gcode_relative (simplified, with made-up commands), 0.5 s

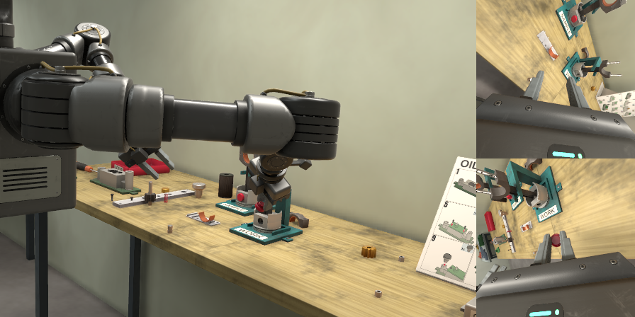R 635 -116 1013, 40 53 -75, 3 -82 -57, 18. L 533 202 1039, 73 -5 -68, 50 -64 58, 45. Base. Camera -214 -1024 1343, 63 76 -18, 77 -63 6

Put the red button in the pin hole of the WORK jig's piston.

T1 G91 G1 X-14.9 Y30.8 Z45.1 A17.8 B3.3 C9.7 S0.0
T2 G91 G1 X-6.7 Y-42.7 Z25.2 A-16.9 B2.4 C11.1 S45.4
